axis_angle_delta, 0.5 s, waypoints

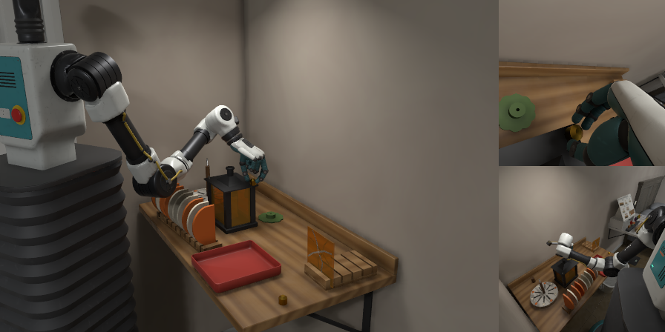R 462 -375 175, 0 0 -100, 22 -98 0, 21, tips 15 28 125, 24 64 126, 5 63 125, -10 43 56, -22 41 51. Base. Camera -804 -1035 666, 84 45 -30, 47 -88 -1

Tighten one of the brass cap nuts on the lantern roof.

position: -0.1 0.0 0.0; rotation: 0.00 0.00 1.00 59.0; gripper: 2.3; thumb: 0.0 0.0 0.0; index: 0.0 0.1 0.0; middle: 0.1 0.2 0.0; ring: 0.0 -0.3 0.5; little: 0.0 -0.2 0.5
base: 0.0 0.0 0.0
